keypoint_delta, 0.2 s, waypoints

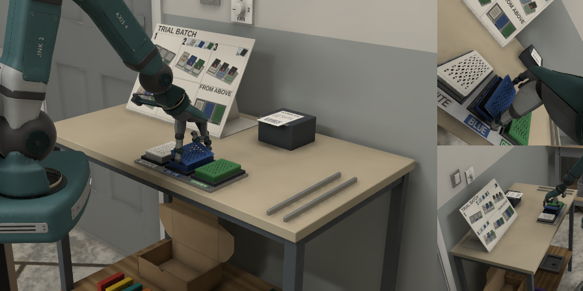R -60 532 1370, 6 100 -7, 67 1 74, 65, tips 15 -8 124, 15 100 125, 6 44 70. Base. Camera 581, 0 35 94, 100 0 0

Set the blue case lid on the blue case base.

R499505501508500511488500489t499502501i500496501m500500500 B500500500
